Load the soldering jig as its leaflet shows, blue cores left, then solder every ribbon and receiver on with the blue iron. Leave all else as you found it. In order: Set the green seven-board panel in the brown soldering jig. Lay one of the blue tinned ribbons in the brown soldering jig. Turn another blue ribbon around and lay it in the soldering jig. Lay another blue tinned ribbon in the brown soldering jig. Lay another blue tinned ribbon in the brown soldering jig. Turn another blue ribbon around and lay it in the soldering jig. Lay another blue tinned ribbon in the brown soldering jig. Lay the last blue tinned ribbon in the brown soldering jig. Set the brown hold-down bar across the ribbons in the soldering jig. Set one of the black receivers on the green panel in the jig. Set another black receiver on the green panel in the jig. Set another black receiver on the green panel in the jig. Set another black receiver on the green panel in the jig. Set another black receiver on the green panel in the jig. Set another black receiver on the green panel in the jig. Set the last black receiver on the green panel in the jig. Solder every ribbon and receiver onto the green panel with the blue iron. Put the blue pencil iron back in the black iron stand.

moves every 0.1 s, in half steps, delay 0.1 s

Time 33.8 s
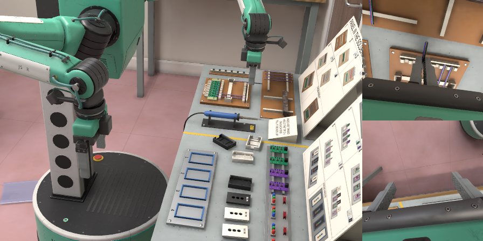C531 R454673490499600500515500599110e369610528 L561696644500600500485500401005e553623734

L449514477
L473518489e502504481
L489516498
L496508501
L498504502
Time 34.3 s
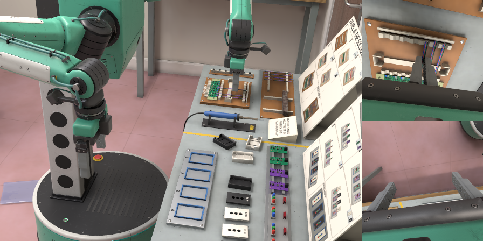C531 R454673490499600500515500599110e369610528 L552700639499600500485500401005e553624730

hold
hold
hold
L500506502
L500512502
L498512500
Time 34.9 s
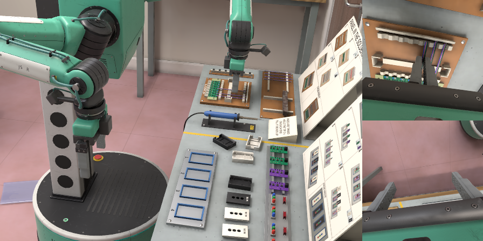C531 R454673490499600500515500599110e369610528 L552701639499600500485500401005e554624730

L498506500
L498502502
hold
hold
hold
L498498502500500500504
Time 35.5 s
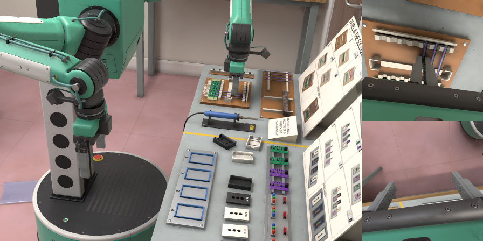C531 R454673490499600500515500599110e369610528 L552703639499600500485500401005e554626729

hold
hold
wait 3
L498490500
L500480502
L507472507
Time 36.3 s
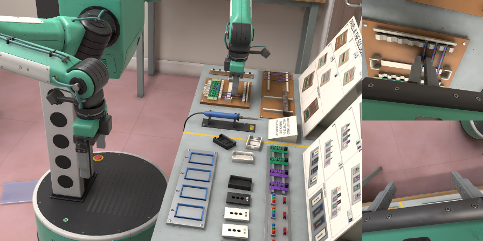C531 R454673490499600500515500599110e369610528 L552702639499600500485500401008e554625729

L520470517500500500505
L550474535
L577484552
L599492566
L608496573
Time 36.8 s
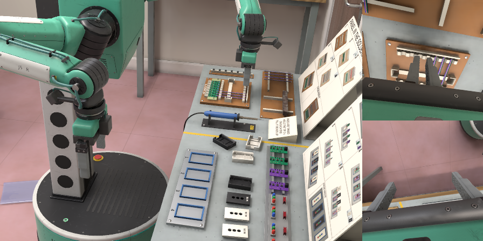C531 R454673490499600500515500599110e369610528 L564696647499600500485500401013e553623736

L613498576
L610500572
L596504565
L575510552
L548516535
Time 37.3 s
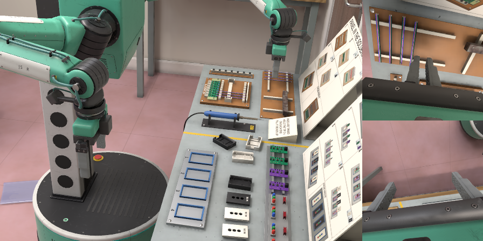C531 R454673490499600500515500599110e369610528 L593698665498600500485500401013e551627747

L524520518e500506500
L509514506
L502508502
hold
hold
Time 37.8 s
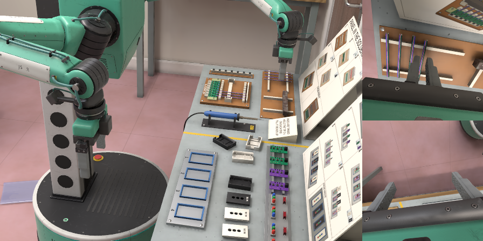C531 R454673490499600500515500599110e369610528 L597701667499600500485500401013e551629746

hold
L498506502
L496514503
L496516501
L498510500
hold
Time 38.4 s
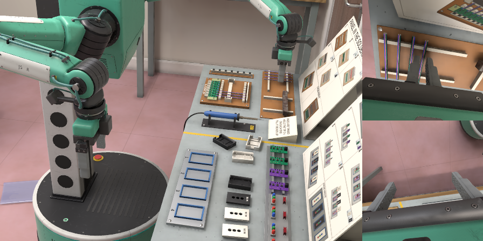C531 R454673490499600500515500599110e369610528 L597704667499600500485500401013e551630746

L498500502
L498500502500500500494
hold
hold
hold
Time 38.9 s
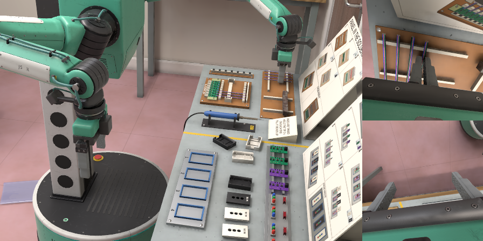C531 R454673490499600500515500599110e369610528 L597704667499600500485500401005e551630746

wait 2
L498490502
L496480501
L491470496
L478468490
L450470475
L421476460
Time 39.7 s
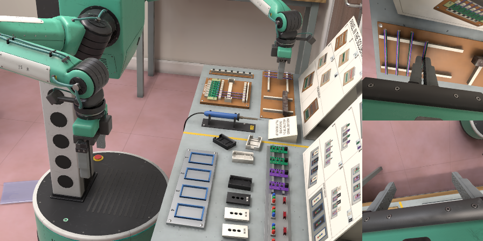C531 R454673490499600500515500599110e369610528 L594699666499600500485500401005e551627747

L398486447
L391494442
L388498440e506484466
L391500442
L404502449
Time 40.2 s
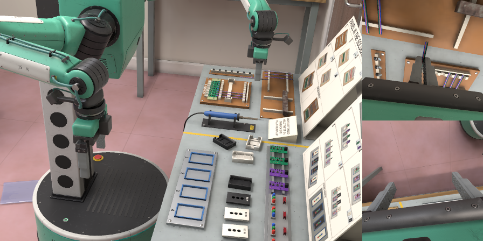C531 R454673490499600500515500599110e369610528 L567696651500600501485501401005e552623740

L421506458
L450512473
L473516489
L489516498
L496510501
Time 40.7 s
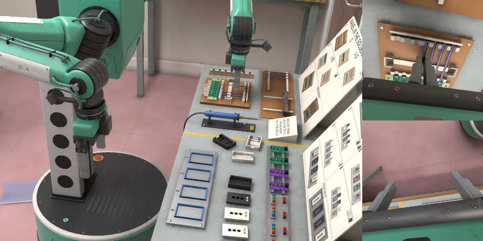C531 R454673490499600500515500599110e369610528 L552699644499600501485501401005e553624734

hold
L498500502
hold
hold
L500506502
L498512502
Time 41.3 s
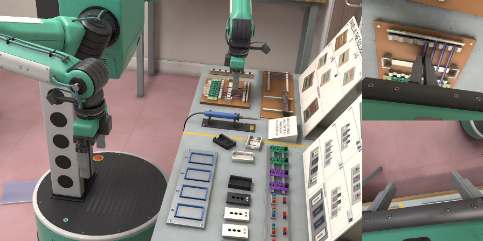C531 R454673490499600500515500599110e369610528 L552701643499600501485501401005e553624734

L498512502
L498506502
L498502502
hold
hold
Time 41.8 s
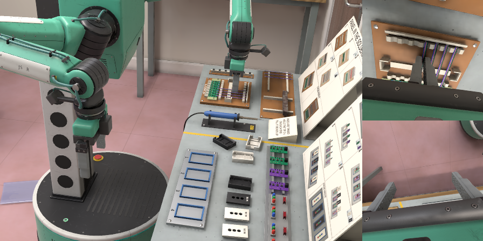C531 R454673490499600500515500599110e369610528 L552703644499600501485501401005e553626734

hold
L498498502500500500504
hold
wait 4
L498490500
L500480502
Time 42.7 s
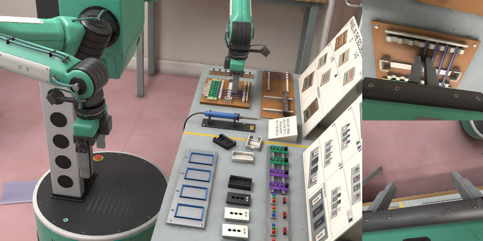C531 R454673490499600500515500599110e369610528 L552703644499600501485501401008e553625734

L505472507
L518470517500500500505
L544474538
L570484558
L591492572
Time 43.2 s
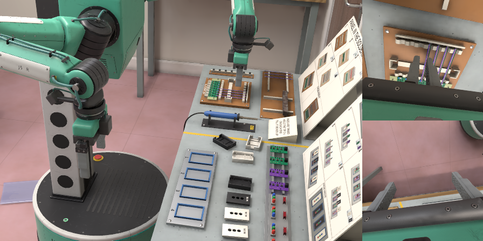C531 R454673490499600500515500599110e369610528 L557697647499600501485501401013e552623738

L599498578
L601498580e487506549
L597500579e489506539
L584504567e491506528
L568512556
